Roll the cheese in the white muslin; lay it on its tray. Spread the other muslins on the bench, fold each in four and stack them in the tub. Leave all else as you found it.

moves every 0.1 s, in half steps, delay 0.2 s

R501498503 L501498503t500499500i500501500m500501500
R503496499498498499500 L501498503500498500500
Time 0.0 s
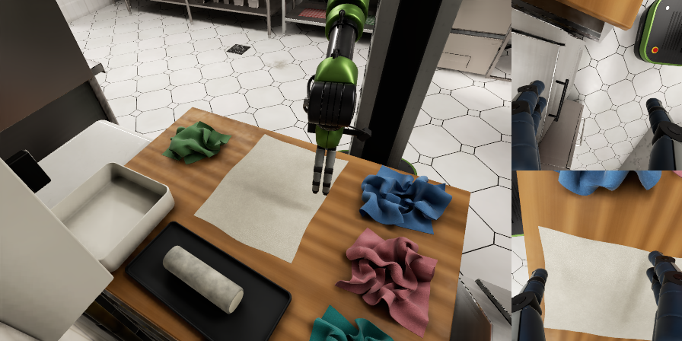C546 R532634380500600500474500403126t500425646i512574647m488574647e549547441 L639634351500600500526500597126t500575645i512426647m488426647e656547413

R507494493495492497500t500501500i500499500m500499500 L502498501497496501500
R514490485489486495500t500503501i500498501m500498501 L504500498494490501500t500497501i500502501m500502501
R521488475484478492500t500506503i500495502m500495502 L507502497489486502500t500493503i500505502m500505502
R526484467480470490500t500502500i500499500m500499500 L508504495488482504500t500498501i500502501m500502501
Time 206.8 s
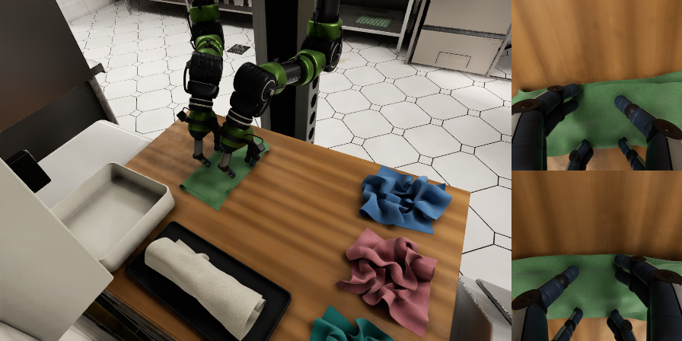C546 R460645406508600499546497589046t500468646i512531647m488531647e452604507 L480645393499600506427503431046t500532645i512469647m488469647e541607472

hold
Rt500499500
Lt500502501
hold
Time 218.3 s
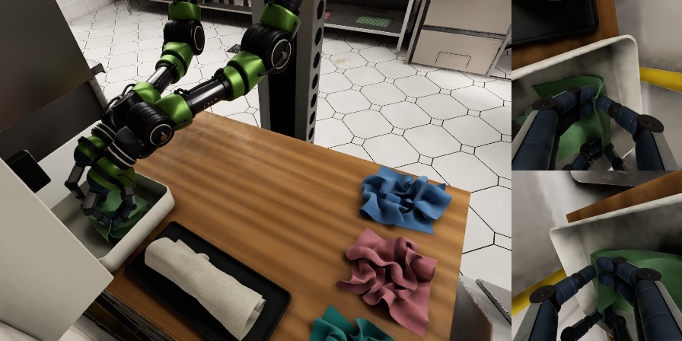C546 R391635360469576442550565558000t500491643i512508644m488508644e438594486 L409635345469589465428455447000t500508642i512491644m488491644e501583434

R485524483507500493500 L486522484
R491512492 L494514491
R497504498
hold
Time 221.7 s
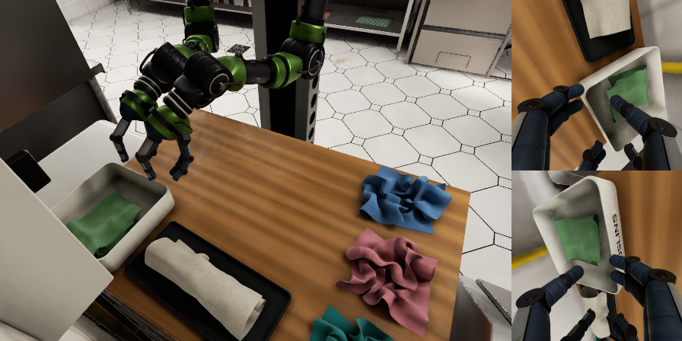C546 R421620384474583451553555565033t500474645i512524647m488525647e448603506 L442620368472590467420459455033t500526646i512475647m488475647e525602455

R607502559523492486500 L616502560514496490500
R609502556523492486500 L618504557516492489500
R611502552523492486500 L620504553518490490500
R612504551523492486500 L620504551518488490500
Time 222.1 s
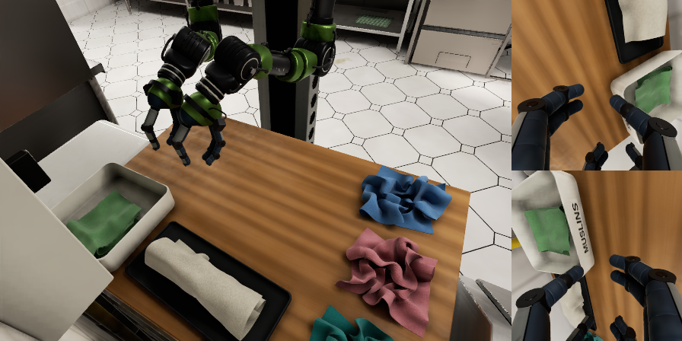C546 R437620394481590460553543573034t500474645i512524647m488525647e451604510 L460620378477593473419466452034t500526646i512475647m488475647e535605464

R613504549523494486500 L621506549518488490500
R615504547523494486500 L622508547518488490500
R614504545520496487500 L621508544518486490500
R615506543519496489500 L621508544517486492500
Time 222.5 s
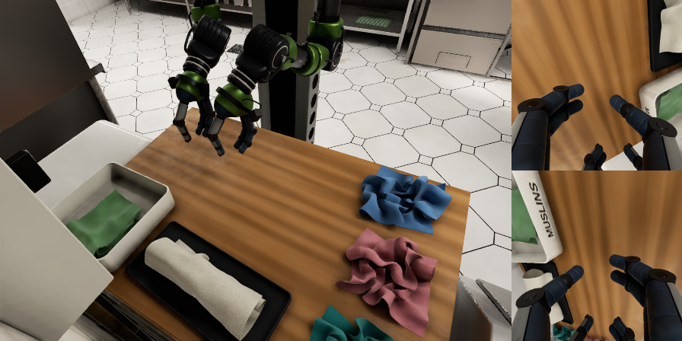C546 R455621402489595471552530580034t500474645i512524647m488525647e453605511 L479620386483597481421475445034t500526646i512475647m488475647e542607473

R616510541518496490500 L622510543516484494500
R616512538518496490500 L622512543516484494500
R617516537515496491500 L623516541515482495500
R616518534515496491500 L621518537515480495500
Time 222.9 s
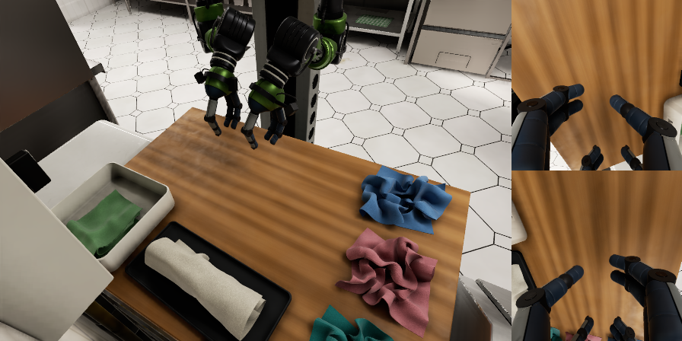C546 R473622409495598481552519583034t500474645i512524647m488525647e457604509 L498622393487599489425483437034t500526646i512475647m488475647e547607482

R613520532513496491500 L618522535513480494500
R603520528513498491500 L609520530512480496500
R586518522509498494500 L591518525509482497500
R566514519508500495500 L569514518507486497500
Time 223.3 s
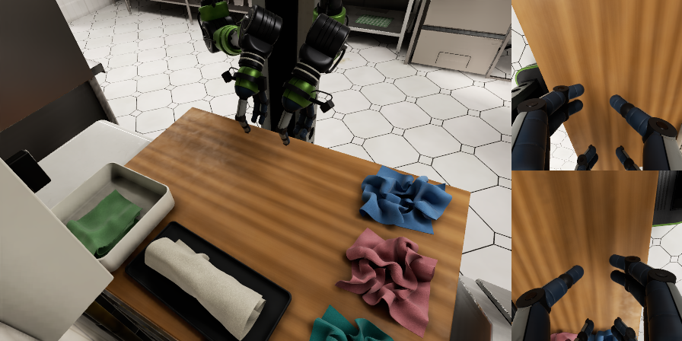C546 R491625414499599489551510585034t500474645i512524647m488525647e462603507 L517625399490599495431489428034t500526646i512475647m488475647e548606491

R542508513 L542508513
hold
R507500504 L507500504501498498500
hold
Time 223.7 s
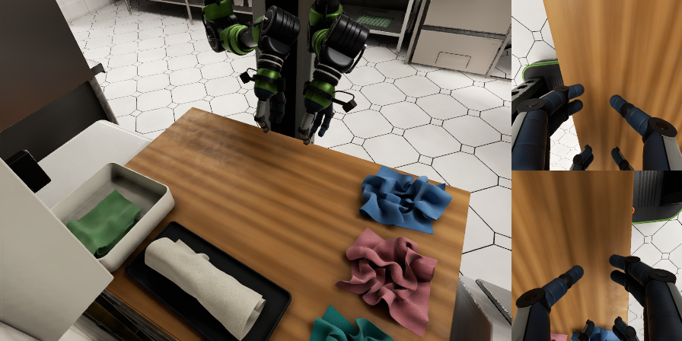C546 R501627417501600493551506586034t500474645i512524647m488525647e466601505 L528627402491600498437493423034t500526646i512475647m488475647e546605496

hold
hold
B500502500
B500509500
B500519500
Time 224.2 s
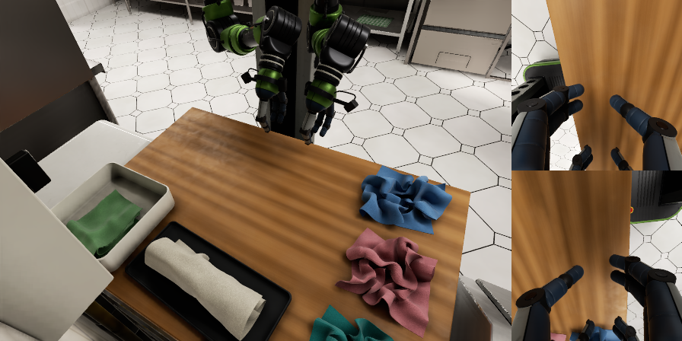C546 R502627417502600493551505586034t500474645i512524647m488525647e467601505 L528627402491600499437493423034t500526646i512475647m488475647e546605496

L504500500 B500530500
B500540500
B500548500
B500555501
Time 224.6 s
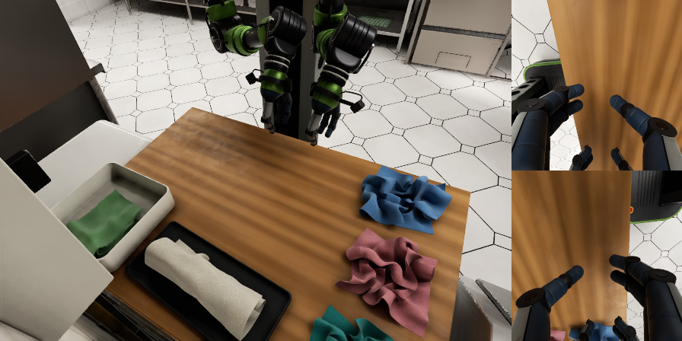C546 R507627414502600493551505586034t500474645i512524647m488525647e472601502 L533627399492600498437494423034t500526646i512475647m488475647e552605493

B500560501
B500563500
B500564500
B500563500
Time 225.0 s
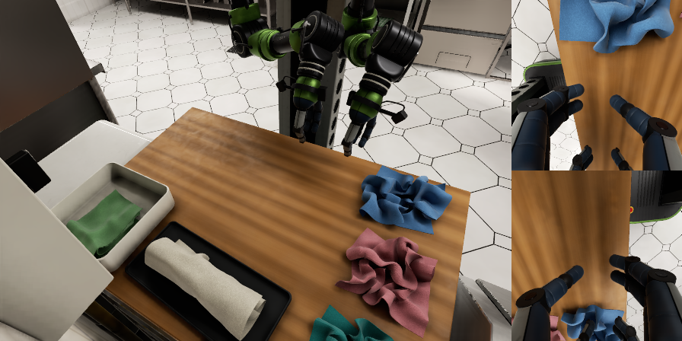C546 R527627403502600493551505586034t500474645i512524647m488525647e491601491 L554627388492600499437494423034t500526646i512475647m488475647e571605482

B500561501
B500558500
B500552500
B500545500
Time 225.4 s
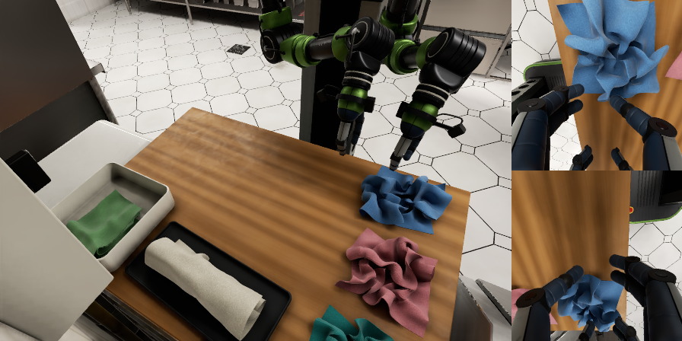C546 R550628390502600493551505586034t500474645i512524647m488525647e514601478 L577628375491600499437493423034t500526646i512475647m488475647e593605470

B500536501
B500527500
B500516500
hold
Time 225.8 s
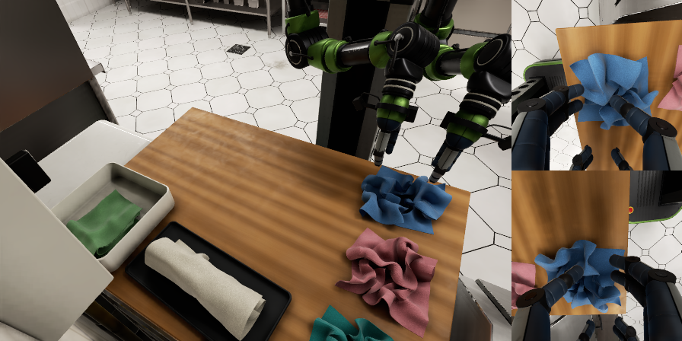C546 R567628380501600493551505586034t500474645i512524647m488525647e531601469 L594628365491600499437493422034t500526646i512475647m488475647e610605460

hold
hold
hold
hold
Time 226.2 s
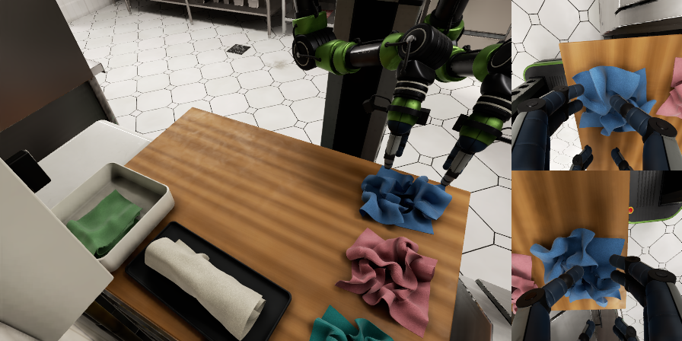C546 R570627379502600493551505586034t500474645i512524647m488525647e534602467 L597627364491600499437493422034t500526646i512475647m488475647e614605459

hold
hold
hold
hold
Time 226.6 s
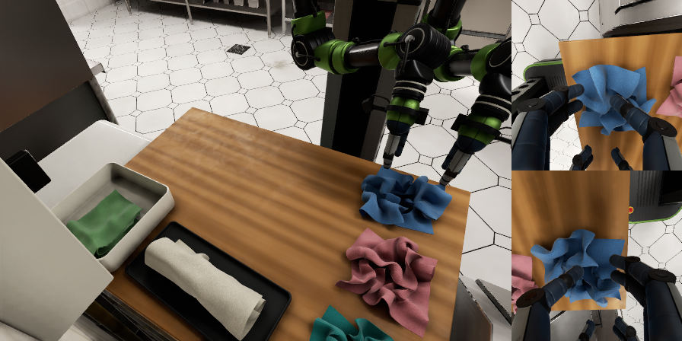C546 R570627379502600493551505586034t500474645i512524647m488525647e534601467 L597628364491600499437493422034t500526646i512475647m488475647e614605458

hold
hold
hold
R501500506501502498500m500499500 L503502509501498498500m500501500
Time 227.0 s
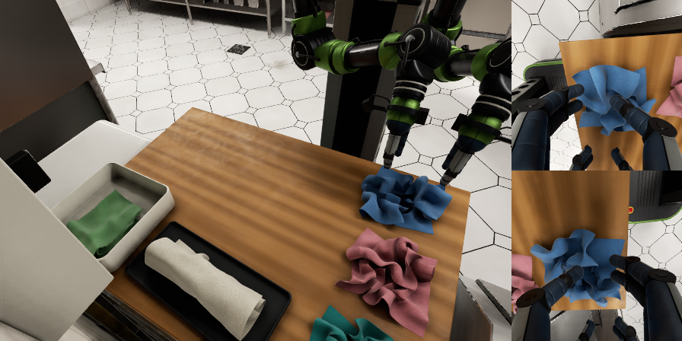C546 R570627379502600493551505586034t500474645i512524647m488525647e534601467 L597627364491600499437493422034t500526646i512475647m488475647e614605458

R502502508503506499500t500501500i500499500 L506504516504494498500t500499500i500501500
R504506512504510498500 L512510526506488494500
R505512515507512497500 L516516534508484491500t500498500m500502500
R506518516508514495500t500504499i500497499m500496499 L519524541510482488500t500499500m500501500
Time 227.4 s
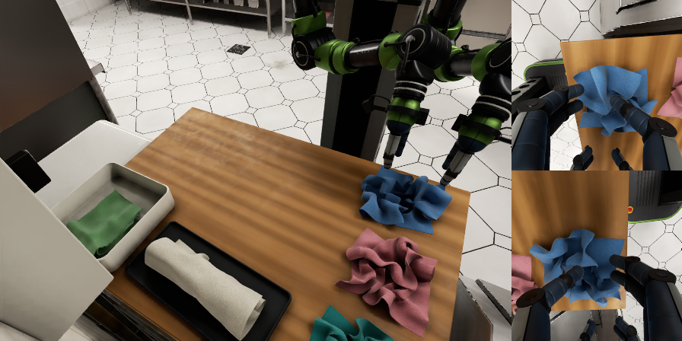C546 R570628379502600493552505586033t500474645i512524647m488525647e534601467 L597628364492600499438494422033t500526646i512475647m488475647e614605459

R508526517509516497500t500501500i500499500m500499500 L520532543512482489500i500501500
R510536518509514497500t500503499i500497499m500497499 L518540538511482490500
R509544520507512497500t500499500i500500501m500500501 L516546531508486491500
R508548517504508498500 L510546521
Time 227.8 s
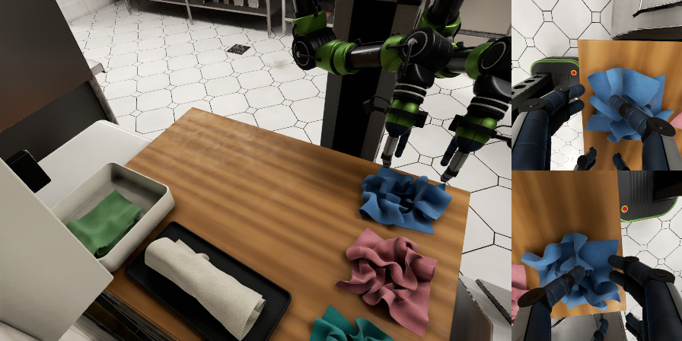C546 R571630381503600497558501582028t500477645i512522646m488523646e535601466 L600631370497600504445502416031t500524646i512476647m488476647e614604464

R505548515t500499501 L504538512
R505542510 L500524507501498498500
R502534508m500500499
R501520506
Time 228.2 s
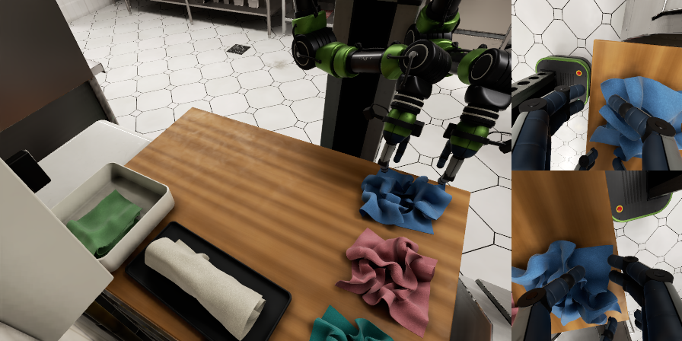C546 R573637383504600500562497578029t500476645i512522647m488523647e535601467 L602638374500600508450507413030t500524646i512477647m488476647e615603468

hold
hold
hold
hold
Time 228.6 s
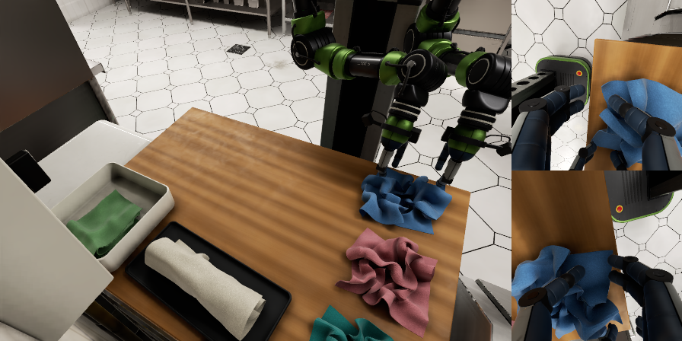C546 R573642384504600500562497578029t500476646i512522647m488522646e534602468 L602640374500600508451507413030t500524646i512477647m488476647e615603469

R499500502 L499502502500502500500
R499502502499498497500 L498506499502504501500
R497506501 L498510499501508503500
R497508501499496497500 L498514496502510504500
R497512501 L497518498502510504500
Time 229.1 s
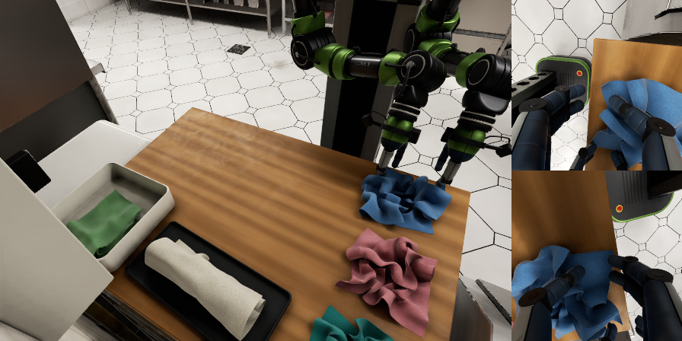C546 R573642384505600500562497579029t500476646i512522647m488523646e534602469 L602641374500600508450507414030t500524646i512477647m488476647e615603468

R497514501498498499500 L498520496502508504500
R499516502 L497522498
R499516502 L498520496
R499514502 L497516498500502500500
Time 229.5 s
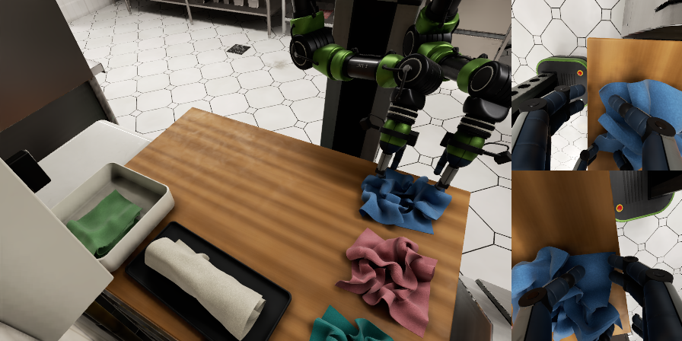C546 R573644384506600500561497579029t500476646i512522647m488523646e533602469 L601644373499600510445507417030t500524646i512477647m488476647e614603467

R499510502 L497512498
hold
R501510503i500500499
Lt500503501
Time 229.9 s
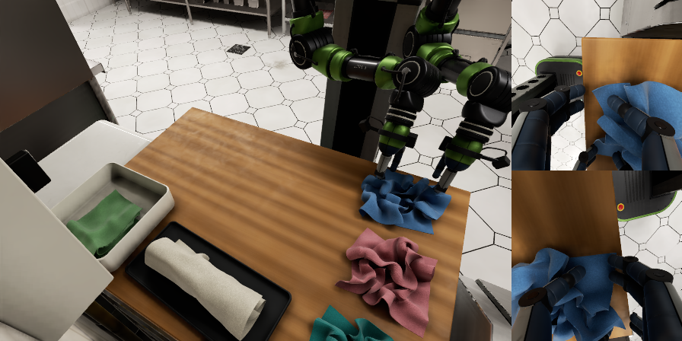C546 R572645384506600499561497579028t500477645i512523647m488523646e533602469 L601645372498600509444507417028t500522645i512477647m488476647e614603466

Lt500504501
hold
Rt500498500 Lt500505502
Rt500500501i500498500m500498500 Lt500503502i500501500m500501500
Rt500504499i500497499m500497499 Lt500499500i500503499m500504499
Rt500510497i500493498m500493498 Lt500502501i500501500m500501500
Rt500515495i500490497m500489497 Lt500498500i500503499m500503499
Rt500511497m500492498 Lt500502501i500499500m500501500
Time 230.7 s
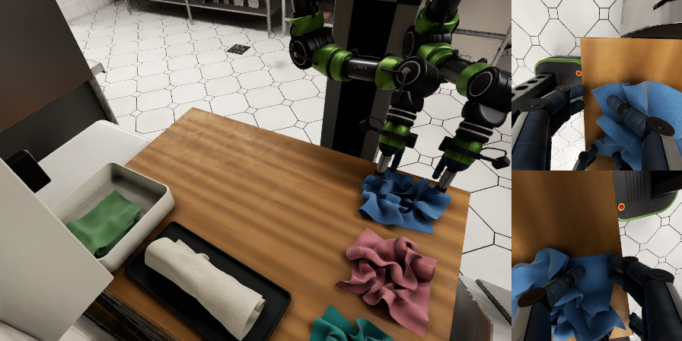C546 R572646384506600498561498579026t500478645i512521646m488521646e533602469 L601645372498600509444506417026t500521645i512478647m488478647e614603466

Rt500504500i500496500 Li500500501
Rt500499502m500500501
Rt500497502i500501502 Lt500500501i500502500m500502500
Rt500495502i500503502m500502501 Lt500498500i500503499m500503499
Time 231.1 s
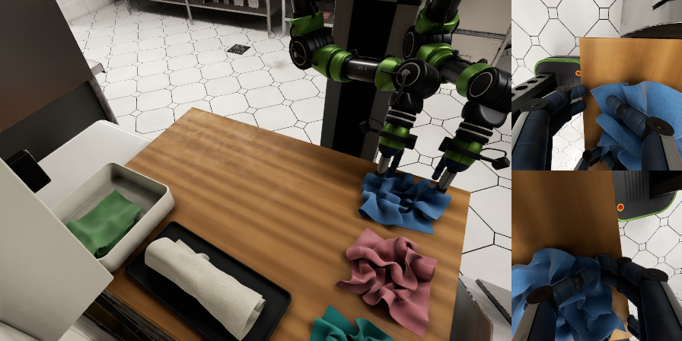C546 R573646384506600499561497579004t500491641i512512643m488512644e533602469 L601646372498600509444506417024t500521644i512478647m488479646e614603466

Rt500492503i500505502m500505502 L501508503t500500501m500501500
Rt500491503i500507502m500506502 Lt500498500i500504499m500502499
Ri500505503m500504502 Lt500500501i500502500m500502500
Rt500493503 Lt500498500i500502500
Rt500497502i500502501m500499500 Lt500491497i500508498m500508498
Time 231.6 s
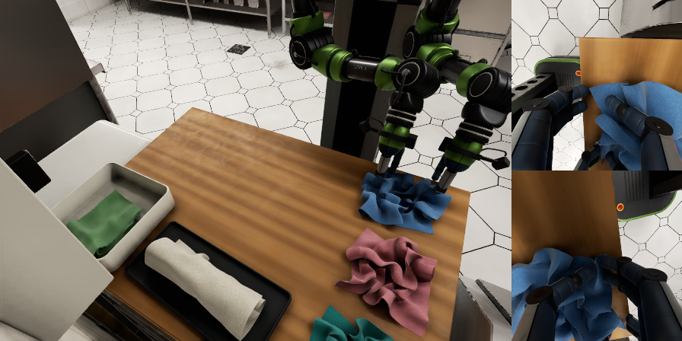C546 R573646384506600499561497579011t500487643i512514645m488516646e533602469 L601646372498600509444506417021t500519644i512482646m488481646e614603466

Rt500502500i500499500m500496499 Lt500484493i500513495m500513495
Rt500503499i500498499 Lt500487495
Rt500502500 L499500502t500495499i500505499m500506499
Rt500500501i500499501m500499500 Lt500502503i500499502m500499502
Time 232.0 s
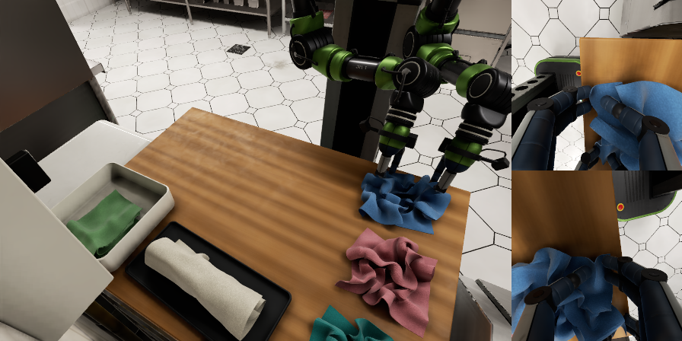C546 R573646384506600499561497579013t500485644i512515646m488516646e533602469 L601646372498600509444507417004t500510641i512489644m488489644e614603466

Ri500501501 L499498502t500504503i500498502m500498502
Rt500498501m500501500 Lt500504503m500498502
Rt500498501 Lt500504503i500497502m500498502
Rm500501501 Lt500505503m500498501
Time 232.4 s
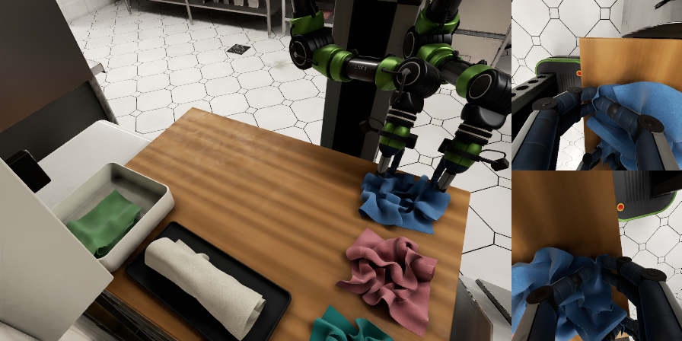C546 R573646383506600499561497579009t500487644i512514645m488514646e533602469 L601646372498600510444507417000t500507641i512493644m488492644e614603466

Rt500497502i500502501
Rt500498501i500501501
Rt500502500i500499500m500497499 Lt500505502i500498501m500499501
Rt500506498i500495499m500494498 Li500497501m500498501
Rt500511495i500491497m500490496 Lt500505503
Rt500515493i500487495m500487495 L499504502t500502502i500499501m500501500
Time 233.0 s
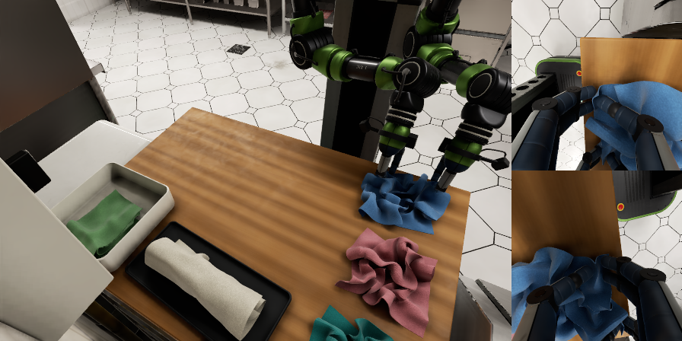C546 R573646384506600499561497579010t500487644i512514645m488514646e533602469 L601646372498600510444507417001t500509643i512491645m488490646e614603466

Rt500515492i500487495m500487494 Lt500500501i500502500m500504499
Rt500513494i500489496 Lt500495498i500507498m500508497
Rt500512494m500490496 Lt500492496i500510496m500510496
Rt500514493i500488495m500488495 Lt500490495i500510496m500510496
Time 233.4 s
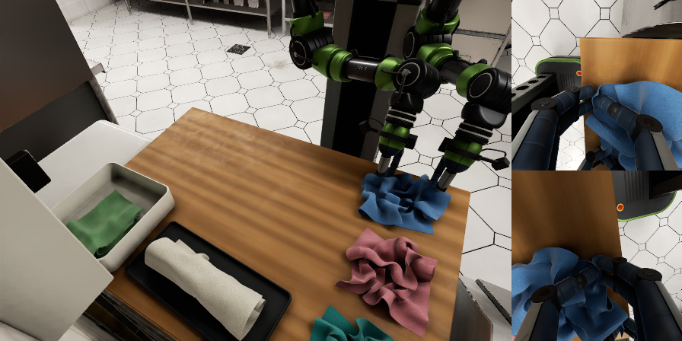C546 R573646384506600499561497579000t500494641i512508643m488507644e533602469 L601646372498600510444507417002t500508643i512489646m488490646e614603466

Rt500516491i500487494m500486494 Lt500484491i500514493m500514493
Ri500486494 Lt500483490i500516493m500515493
Rt500517491 Lt500483490
Rm500486493 Li500515493
Lm500514493
hold
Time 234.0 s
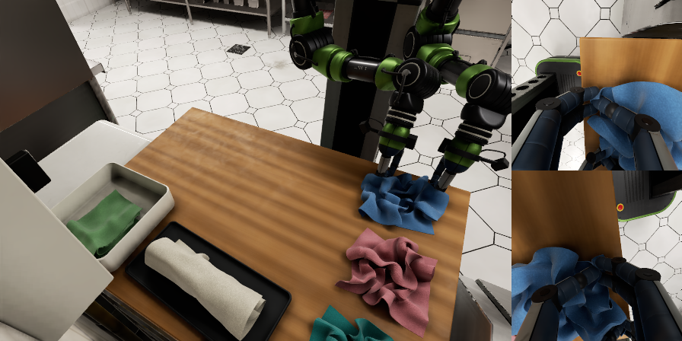C546 R573646384506600499561497579000t500495641i512507644m488506644e533602469 L601646372499599510444507417000t500504641i512496644m488496644e614603466

Ri500486494
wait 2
R496490502m500485493 L499490497499502502500
R492476502497498501500 L498474492498504503500
R483452501496496502500 L499452483495508504500
R474432500492494505500t500517490i500485493 L495432478492512505500t500483490
R462418500492492505500 L488416474491512506500
R453410499491492506500 L480408473488510507500
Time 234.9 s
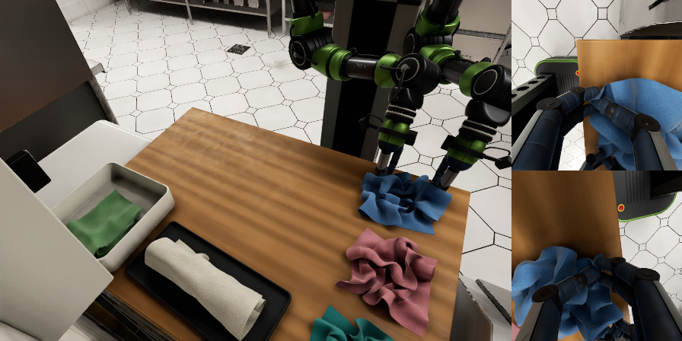C546 R571642383506600498560498580000t500495641i512507644m488506644e533603470 L601642370497600509442505419000t500504641i512496644m488496644e614604465

R443410499494492506500 L471408472488508507500
R437412498494494506500 L462412473490506505500
R430416498496494507500 L456416476490506505500
R426420497496494507500 L452418479490504505500
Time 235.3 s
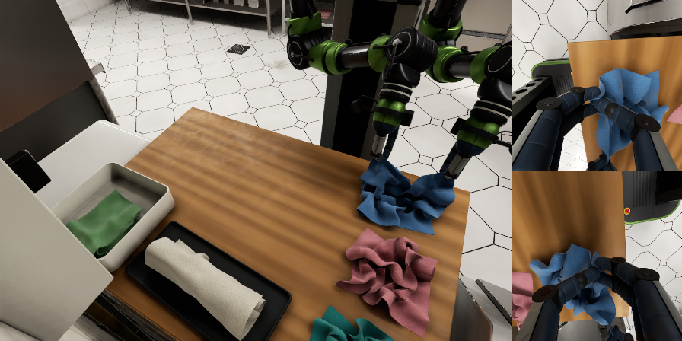C546 R564629383503600494556503583000t500495641i512506644m488506644e531603470 L598629365494600503438499422000t500504641i512496644m488496644e614605458

R423422498496496507500 L448420481488504504500
R420424499494496506500 L445422482488504504500
R417426499494496506500 L443426482488506504500
R417428499494496506500 L441426481490508505500
